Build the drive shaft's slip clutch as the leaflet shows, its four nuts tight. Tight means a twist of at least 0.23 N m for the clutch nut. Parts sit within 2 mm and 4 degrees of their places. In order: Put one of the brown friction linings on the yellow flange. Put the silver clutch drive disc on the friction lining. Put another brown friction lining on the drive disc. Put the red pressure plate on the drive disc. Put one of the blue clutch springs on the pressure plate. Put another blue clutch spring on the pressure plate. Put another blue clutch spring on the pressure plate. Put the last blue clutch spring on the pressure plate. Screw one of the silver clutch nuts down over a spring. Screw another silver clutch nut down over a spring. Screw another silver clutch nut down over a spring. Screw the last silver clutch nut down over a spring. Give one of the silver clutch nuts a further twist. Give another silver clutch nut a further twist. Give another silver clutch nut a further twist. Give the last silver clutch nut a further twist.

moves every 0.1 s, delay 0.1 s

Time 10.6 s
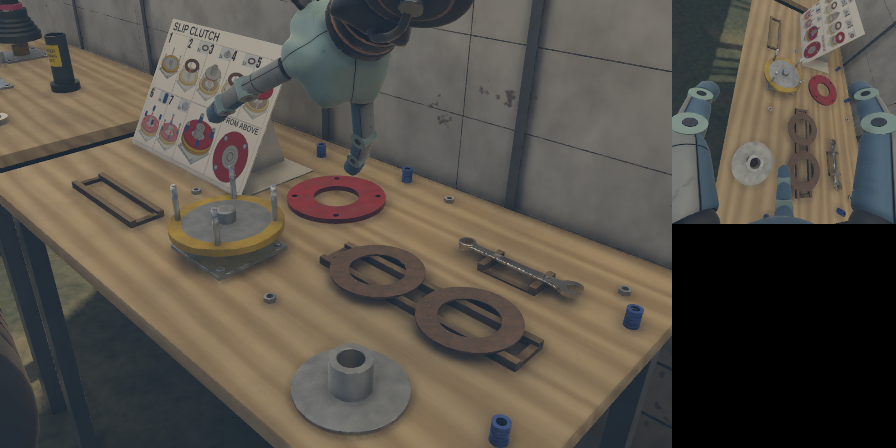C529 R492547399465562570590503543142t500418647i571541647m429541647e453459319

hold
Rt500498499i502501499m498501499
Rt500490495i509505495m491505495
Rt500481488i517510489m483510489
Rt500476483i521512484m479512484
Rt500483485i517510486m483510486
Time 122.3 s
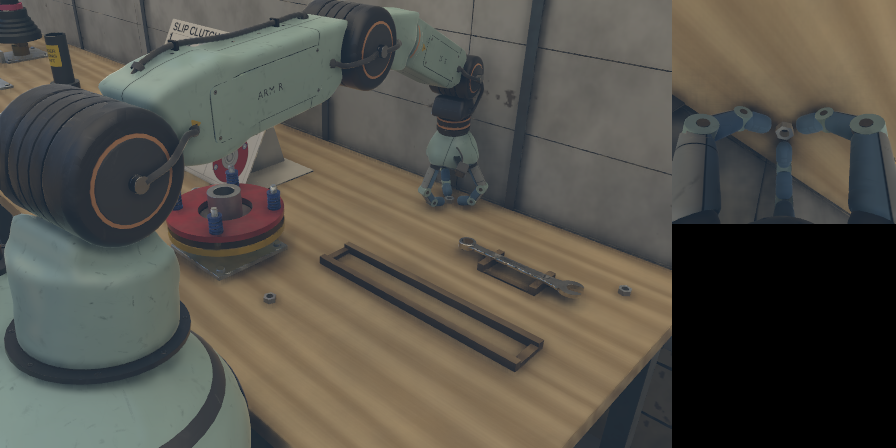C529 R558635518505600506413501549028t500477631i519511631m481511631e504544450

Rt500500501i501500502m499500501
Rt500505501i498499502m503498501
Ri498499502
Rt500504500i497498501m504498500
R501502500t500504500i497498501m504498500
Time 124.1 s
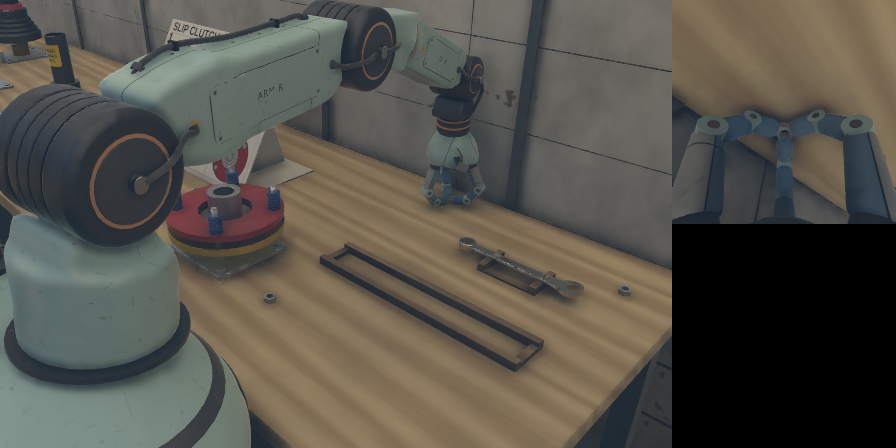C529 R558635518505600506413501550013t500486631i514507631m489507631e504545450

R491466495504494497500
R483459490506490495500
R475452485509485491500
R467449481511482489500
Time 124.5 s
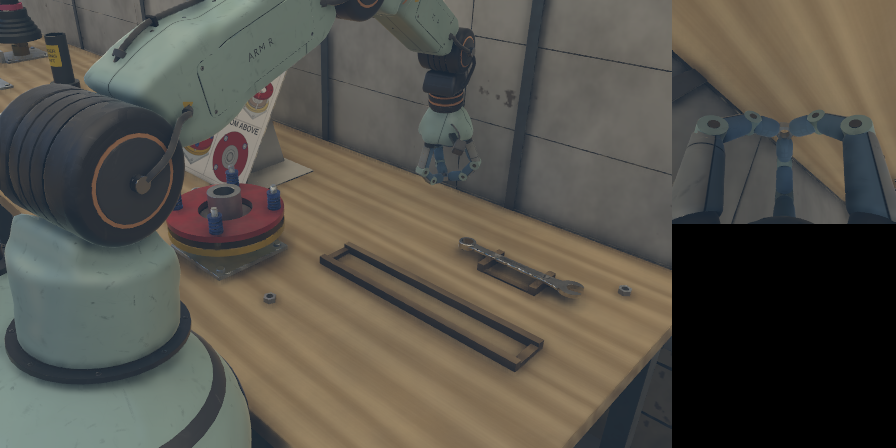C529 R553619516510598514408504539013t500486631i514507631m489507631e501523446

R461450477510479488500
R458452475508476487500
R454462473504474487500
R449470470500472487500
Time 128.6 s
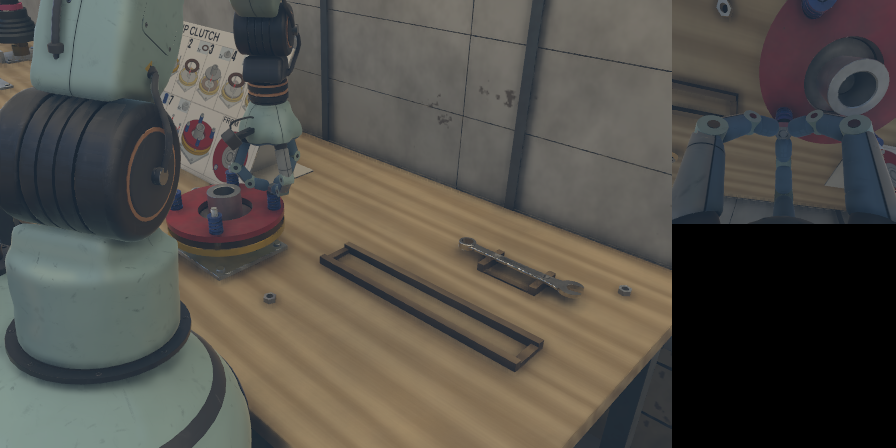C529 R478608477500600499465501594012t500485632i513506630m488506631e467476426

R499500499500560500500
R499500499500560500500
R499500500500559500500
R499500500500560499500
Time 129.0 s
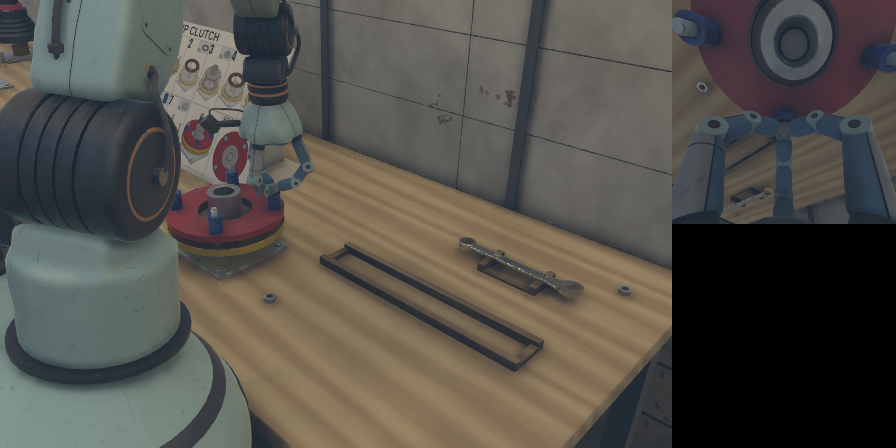C529 R478608476500600499551501586012t500486632i513507630m488507632e467476426

R499500500500559499500
R499500500500559500500
R499500500500559500500
R499500500500559499500
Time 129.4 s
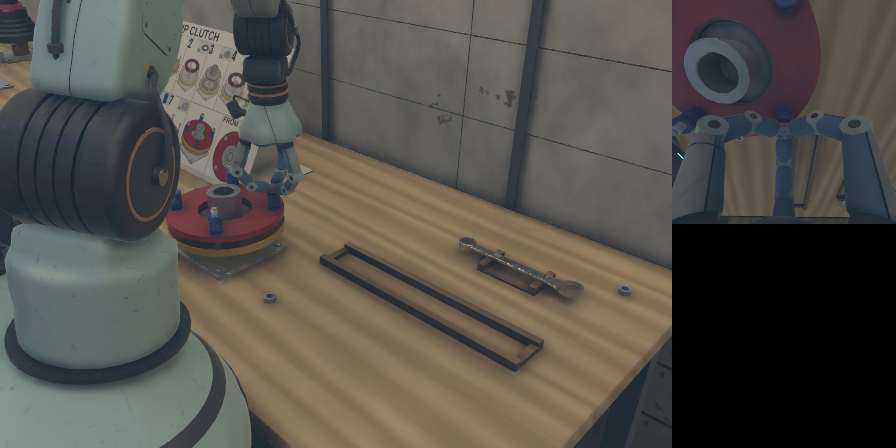C529 R478608476500600499599500513012t500486632i513507630m488507632e467476426

R499500500500559499500
R499500500500559499500
R499500500500559499500
R499500501501560500500
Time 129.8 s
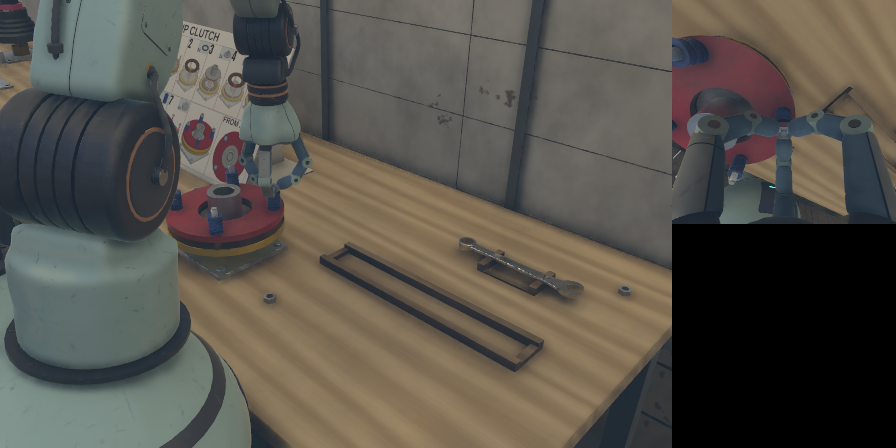C529 R478608476500600499573499432012t500486632i513506630m488507632e467476426

R499500501501555500500t500504497i493497495m505495496
R499500500500535500500t500501499i497499499m502498499
Rt500499500i501500500m499500500
R500500501500502500500t500497500i503502500m497502500
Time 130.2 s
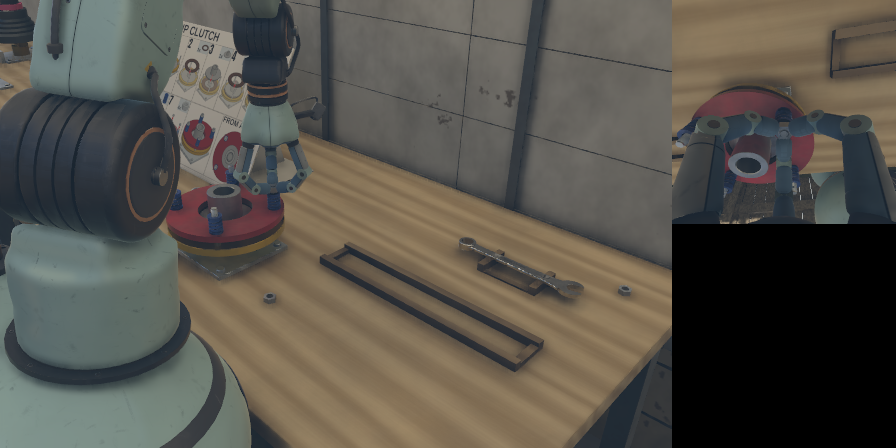C529 R477608476500600499507499400013t500485632i513507631m488507632e467476426

Rt500496500i503502500m496502500
R500500500t500497500
Rt500498500m497501500
Rm498501500
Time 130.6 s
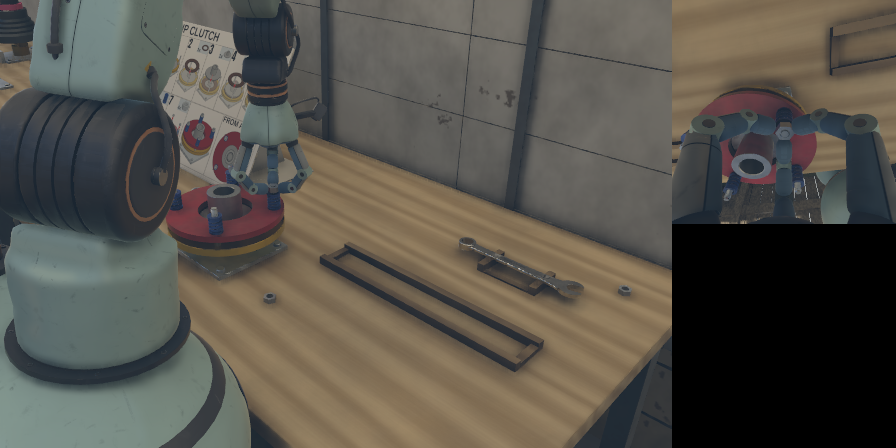C529 R477608476500600499505499400020t500481632i516508631m485509632e467476426

R500500500500496500500i500501501m498501501
R500499500500475500500
R500499500500453500500
R500499500500444500500t500499501i501501501
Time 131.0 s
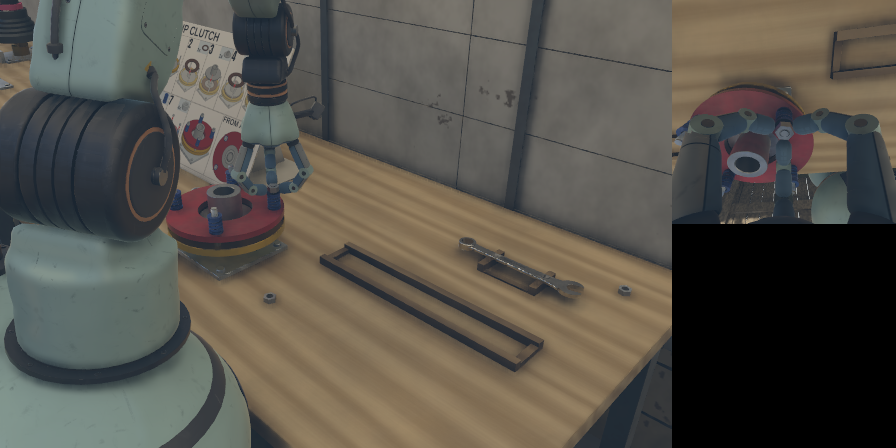C529 R477608476500600499521499402023t500481632i517509632m483510632e467476426

R500500500500442500500
R500500500500441500500
R500500500500441500500
R500500500500441501500
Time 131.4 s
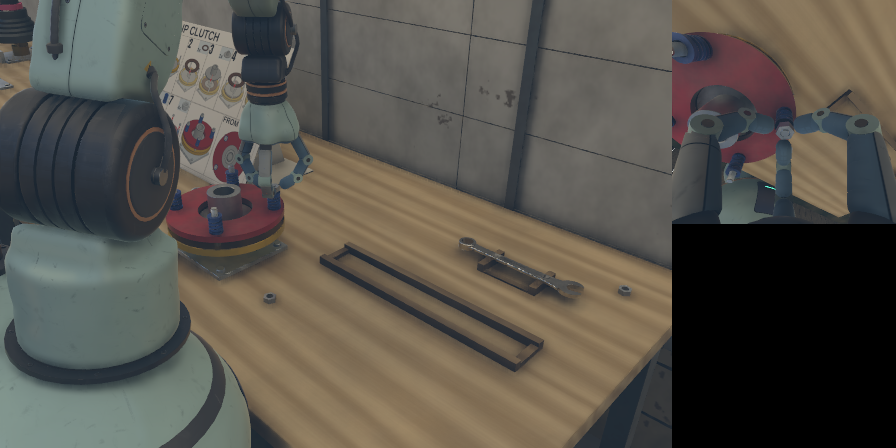C529 R477607476500600499588499453024t500480633i518510633m483510633e467475426

R500500500500441501500
R500500500500441500500
R500500500500441500500
R500500500500441500500
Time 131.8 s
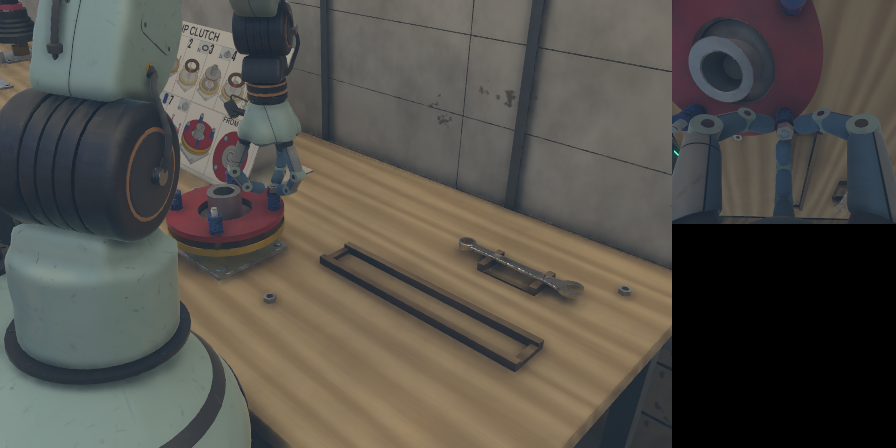C529 R477607476500600499592500538024t500480633i518510633m483510633e467475426

R500500500500441500500
R500500500499442500500
R500500500499441500500
R500500500500441501500
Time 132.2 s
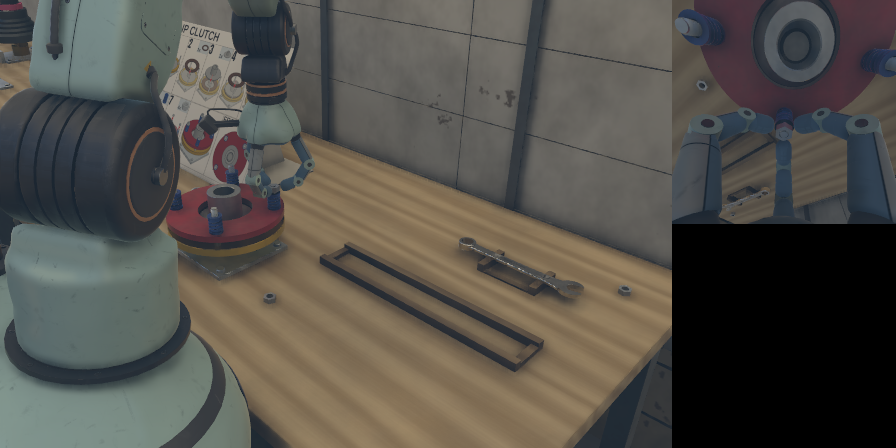C529 R477607476501600499529501596024t500480633i518510633m483510633e467475426

R500500500500442501500
R500500500500441500500
R500500500500440500500
R500500500500441500500
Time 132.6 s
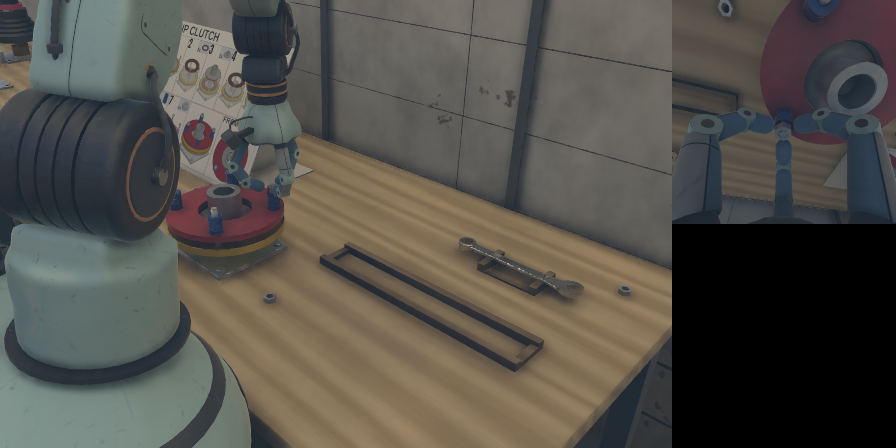C529 R477607476500600499444501583024t500480633i518510633m483510633e467475426

R500500500500441500500
R500500500500442500500
R500500500500442500500
R500500500500441500500
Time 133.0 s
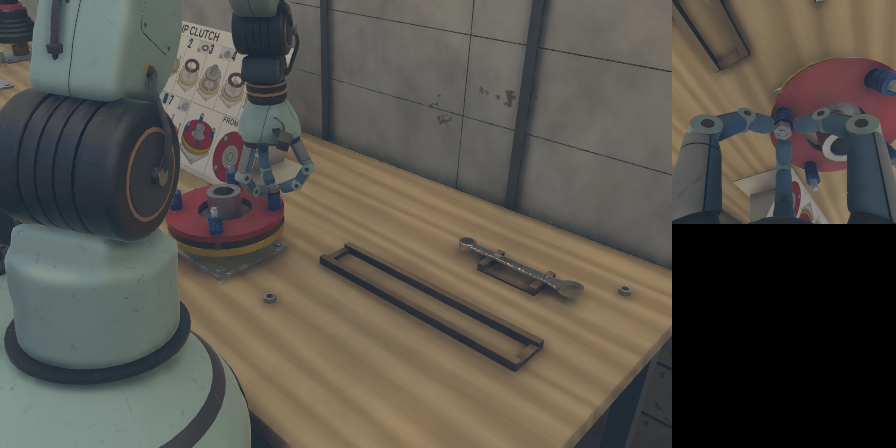C529 R477607476500600499400500509024t500480633i518510633m483510633e467475426

R500500500500446500500t500505500i496498500m504498500
R500500500500466500500
R500500500500488500500t500505500i495497500m505498500
Rt500500499i495497500m505498500
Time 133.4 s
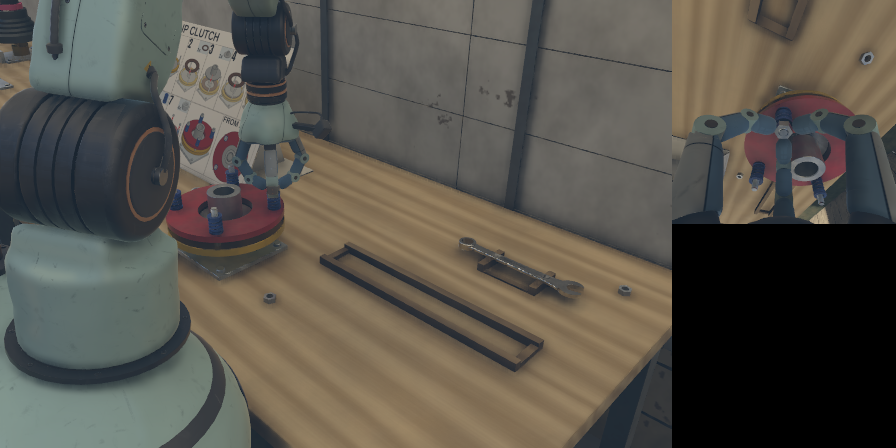C529 R477607476500600500420500440019t500483633i515509633m485508633e467475426

Rt500499499i495497500m504498500
Rt500501499i499499499m501499499
Rt500505498i496497496m504498496
Rt500508496i492495493m508496493
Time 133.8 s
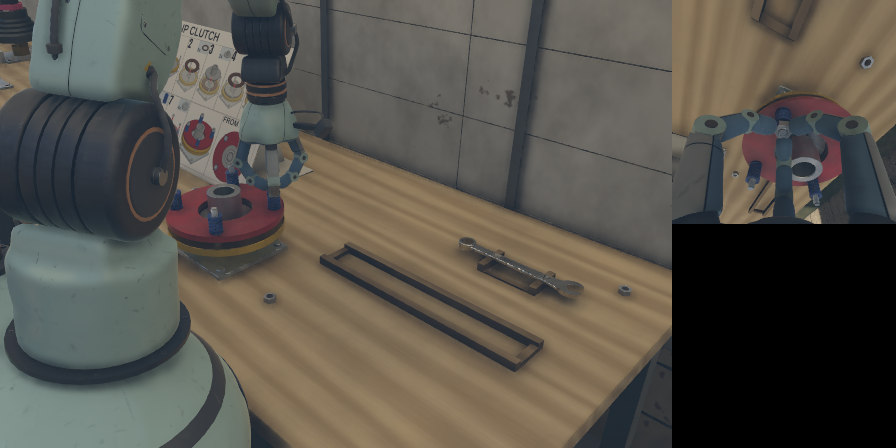C529 R477607476500600500421500438015t500483633i513507634m488507633e467475426

Rt500509495i489494492m510494492
R500500500
Rt500507496
Rm509494494
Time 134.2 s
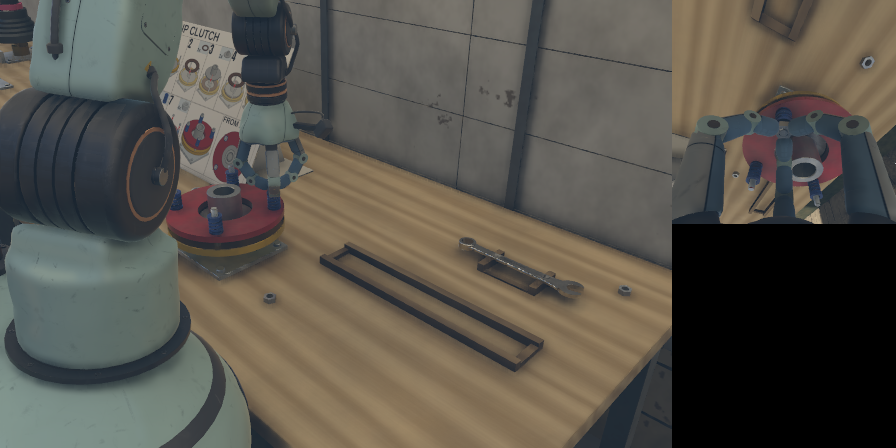C529 R477608476500600500421500439012t500485632i512507632m489507632e467475426

hold
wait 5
R500500499500524500500
R500500499500549500500
R500500500500557500500
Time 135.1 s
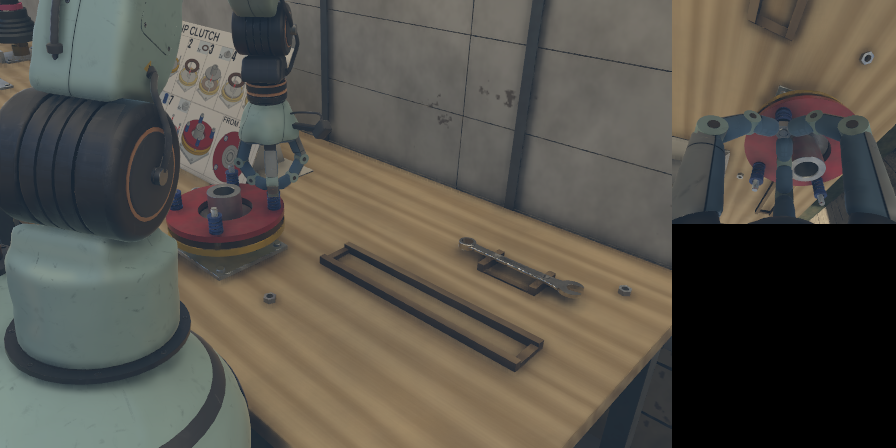C529 R477607476500600500413500451012t500485632i512506632m489507632e467475426

R500500499500559500500
R500500499500558500500
R500500499500559500500
R499501499500559500500
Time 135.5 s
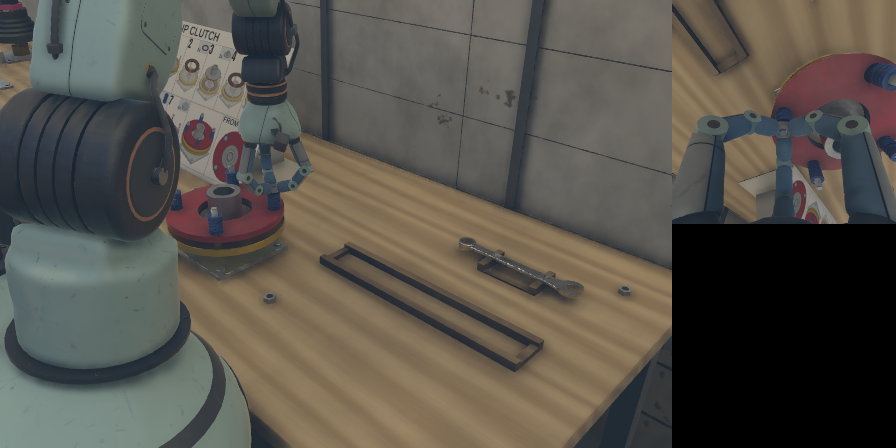C529 R477607477500600500406500535012t500485632i512506632m489507632e467475426

R499501499500558500500
R499500499499559500500
R499500499499559500500
R499501499500558500500
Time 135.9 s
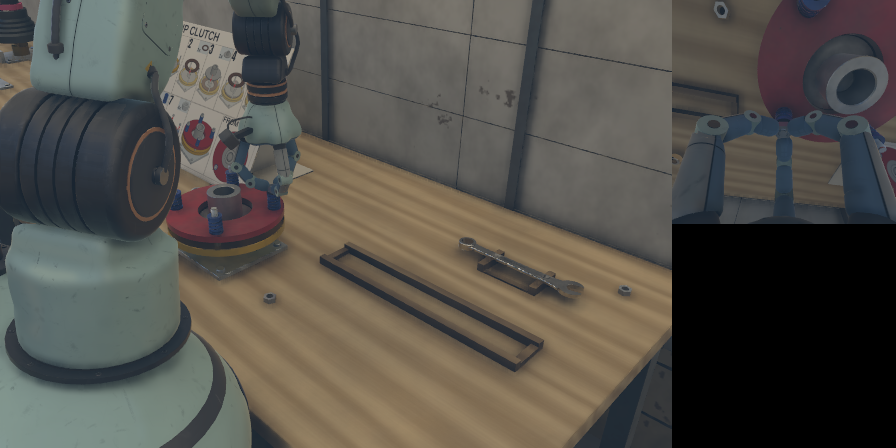C529 R478608477500600499469501595012t500485632i512506632m488507632e467476426

R499501498501558500500m509493492
R499500499500559499500
R499500499500559500500
R499501499500558500500
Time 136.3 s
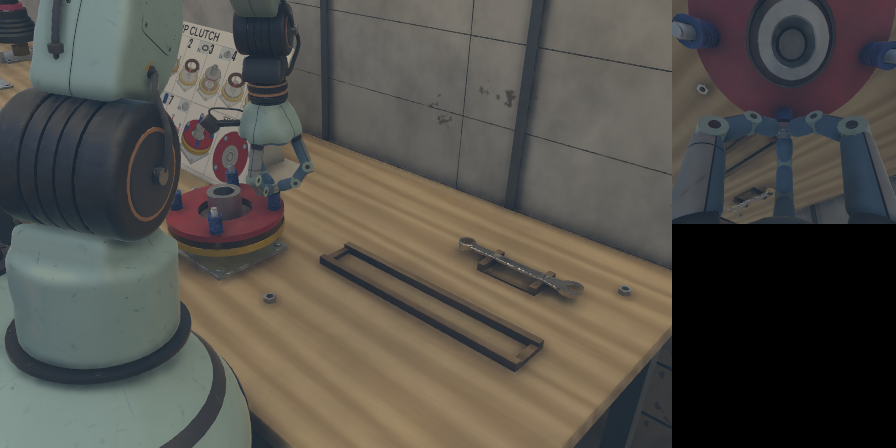C529 R478608477500600499553501584012t500486632i512507632m488507632e467476426

R499500499500559500500
R498500499500558499500
R498500499500558499500
R499500499500558500500
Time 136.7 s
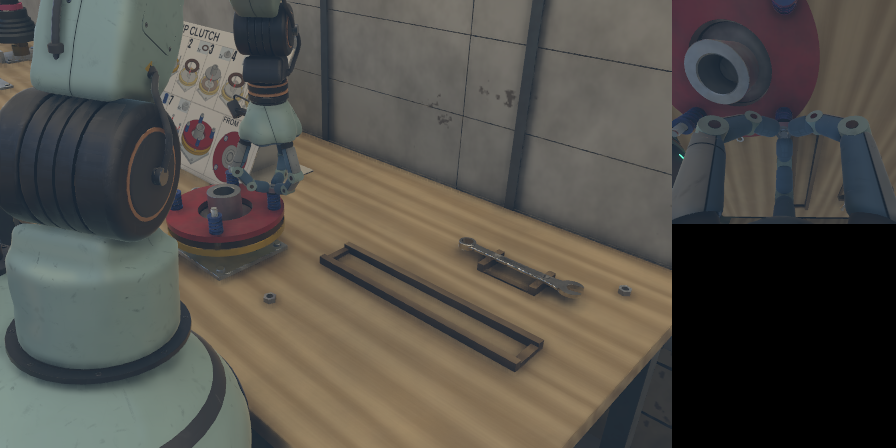C529 R478608476500600499599500512012t500486632i512507632m488508632e467476426

R499500499500559500500
R499500500500560499500
R499501500500559499500
R499501500500558499500
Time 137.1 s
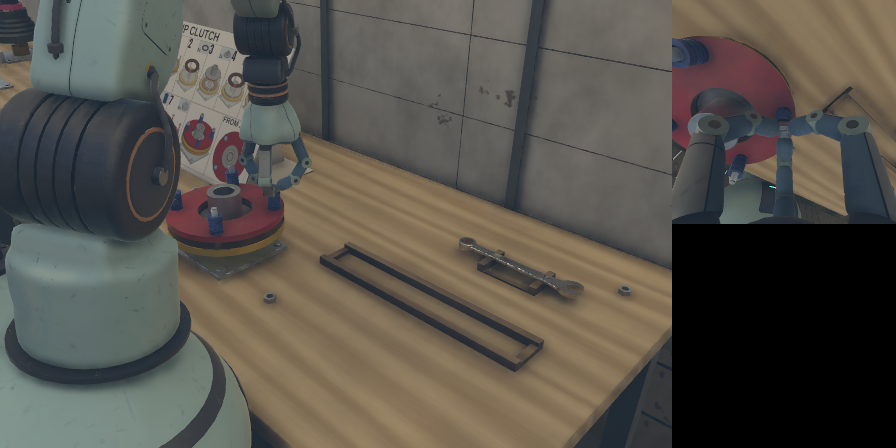C529 R478608476500600499572499431012t500486632i512507632m489507632e467476426

R499500500500554500500t500504498i491496494m507494495
R499500500500534500500t500502499i497499498m502498498
Rt500499500i501501500m499501500
R499500500500502500500t500497500i503502500m497502500
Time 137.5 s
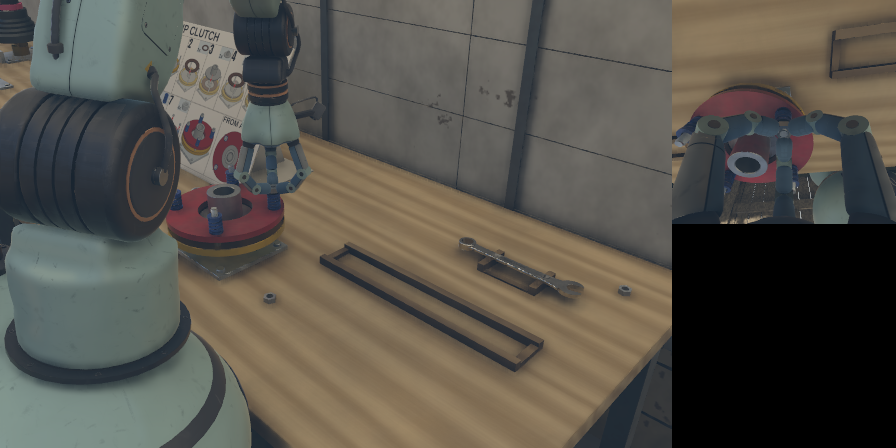C529 R478608476500600499508499400012t500485632i513507632m489507631e467476426

Rt500496499i504502499m496503500
hold
Rt500498500i502501500
Ri501501501m498501501
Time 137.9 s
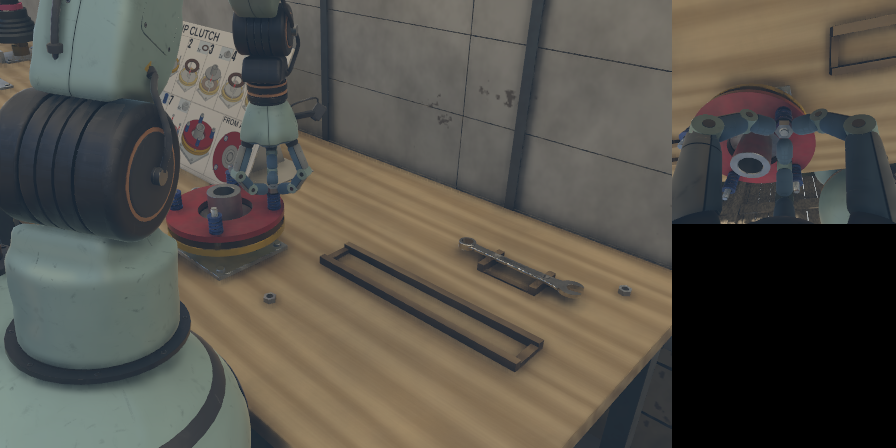C529 R477608476500600499506499400021t500481632i516509632m485509631e467476426

R500500500500496500500t500499501m498500501
R500500500500476500500
R501501500500453500500
R501501500500443500500
